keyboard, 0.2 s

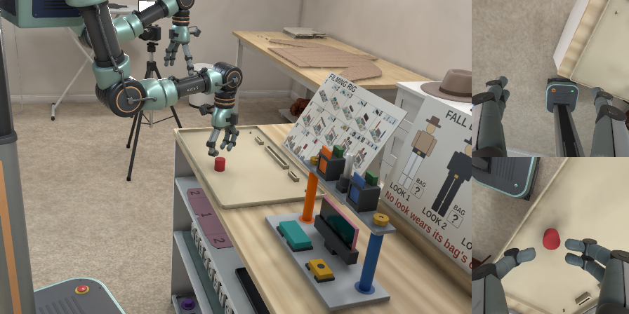R 0 582 1317, 0 100 0, 49 0 87, 40, tips 0 -29 129, 12 28 131, -12 28 131. L -167 427 1693, 0 100 0, 60 0 -80, 126, tips 0 75 145, 12 -74 147, -12 -74 147. Base. Camera 643, 3 41 91, 100 -8 0

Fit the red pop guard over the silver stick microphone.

R> a1 f7 w1
